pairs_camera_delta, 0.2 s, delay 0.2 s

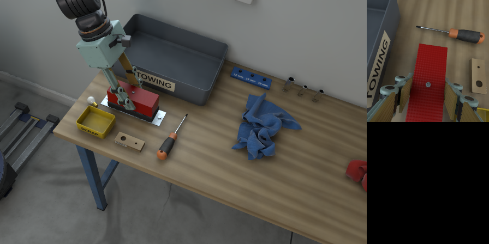R -165 -85 964, 28 66 69, -34 75 -57, 57. Camera 825, 12 -57 -81

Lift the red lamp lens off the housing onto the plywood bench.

position x=+0 y=-4 z=-6 rotation rx=+0.0 ry=-0.1 rz=+0.0 grip=-4
